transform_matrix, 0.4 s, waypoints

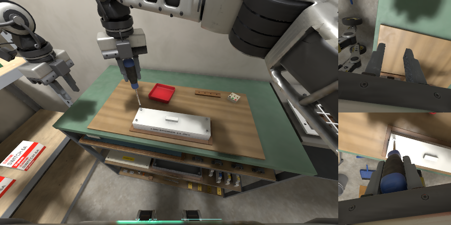R 457 117 223, 0 0 -100, 29 -96 0, 29. L 441 339 169, 0 0 -100, 98 -19 0, 33. Base. Head 0 50. Camera 117 0 450, 64 0 -77, 0 -100 0
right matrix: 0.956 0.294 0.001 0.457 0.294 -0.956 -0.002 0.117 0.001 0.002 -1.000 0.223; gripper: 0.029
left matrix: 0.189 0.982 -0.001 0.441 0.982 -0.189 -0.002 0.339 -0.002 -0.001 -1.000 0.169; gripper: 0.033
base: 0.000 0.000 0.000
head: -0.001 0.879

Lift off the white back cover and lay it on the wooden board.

right matrix: 0.978 0.207 0.003 0.447 0.207 -0.978 -0.002 0.068 0.002 0.003 -1.000 0.265; gripper: 0.000
left matrix: 0.189 0.982 -0.001 0.441 0.982 -0.189 -0.002 0.338 -0.002 0.000 -1.000 0.169
head: 0.000 0.878
